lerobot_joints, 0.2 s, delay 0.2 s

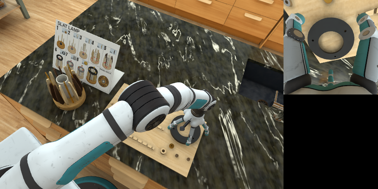R joints 15 68 64 1 47 -48, 709 -170 69, 1 1 -100, 84 54 1, 158, tips 0 -100 141, 95 -31 141, 58 81 140, -58 80 141, -95 -31 141. Torso joints 913. Base. Camera 205 -214 954, 45 32 -83, 66 -75 7
{"j1.pos": 14.9, "j2.pos": 68.2, "j3.pos": 64.2, "j4.pos": 0.6, "j5.pos": 47.3, "j6.pos": -48.3, "grip.pos": 100, "thumb_x.pos": 0.0, "thumb_y.pos": -99.5, "thumb_z.pos": 140.6, "index_x.pos": 94.9, "index_y.pos": -31.1, "index_z.pos": 140.7, "middle_x.pos": 58.3, "middle_y.pos": 80.8, "middle_z.pos": 140.3, "ring_x.pos": -58.4, "ring_y.pos": 80.4, "ring_z.pos": 140.7, "little_x.pos": -94.6, "little_y.pos": -31.3, "little_z.pos": 140.9, "t1.pos": 913.4, "forward.pos": 0.0, "left.pos": 0.0, "turn_left.pos": 0.0}

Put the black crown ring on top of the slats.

{"j1.pos": 14.9, "j2.pos": 68.5, "j3.pos": 64.2, "j4.pos": 0.6, "j5.pos": 47.0, "j6.pos": -48.2, "grip.pos": 100, "thumb_x.pos": 0.0, "thumb_y.pos": -99.8, "thumb_z.pos": 140.3, "index_x.pos": 94.6, "index_y.pos": -31.1, "index_z.pos": 140.9, "middle_x.pos": 58.3, "middle_y.pos": 80.9, "middle_z.pos": 140.2, "ring_x.pos": -58.5, "ring_y.pos": 80.6, "ring_z.pos": 141.3, "little_x.pos": -94.6, "little_y.pos": -31.4, "little_z.pos": 140.9, "t1.pos": 913.3, "forward.pos": 0.0, "left.pos": -0.1, "turn_left.pos": 0.0}
